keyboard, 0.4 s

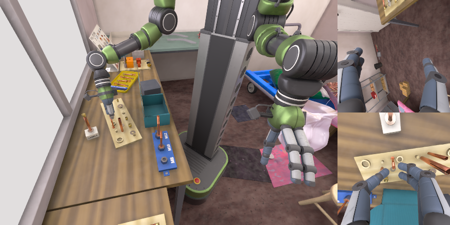R -265 496 560, -5 100 4, -44 -6 90, 19, tips 0 -19 146, 12 17 147, -12 17 146. L 261 329 194, -13 70 -70, 13 71 69, 126, tips 0 75 145, 12 -74 147, -12 -74 147. Base. Camera 601, 1 65 76, 100 -1 0

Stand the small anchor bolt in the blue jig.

R> a1 f9 w1 x1
